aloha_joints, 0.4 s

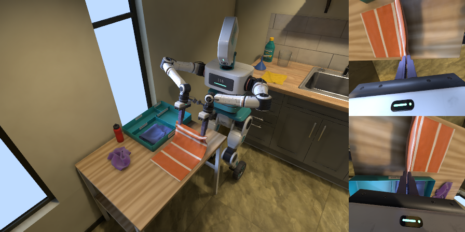R joints 116 28 -111 105 -86 72 -16, 497 -102 159, 28 0 -96, 96 -1 28, 4. L joints 105 29 -99 104 87 -81 -15, 497 94 159, 28 0 -96, -96 0 -28, 4. Torso joints 330. Base. Camera 1356 675 1132, -56 -55 -62, -65 75 -7
[1.837, 0.511, -1.721, 1.817, 1.518, -1.421, -0.262, 0.03, 2.020, 0.493, -1.943, 1.826, -1.494, 1.251, -0.273, 0.03, 0.330, 0.000, 0.000, 0.000]

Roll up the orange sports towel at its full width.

[1.746, 0.486, -1.708, 1.709, 1.695, -1.485, -0.363, 0.00, 1.916, 0.468, -1.927, 1.718, -1.307, 1.333, -0.399, 0.00, 0.330, 0.000, 0.000, 0.000]
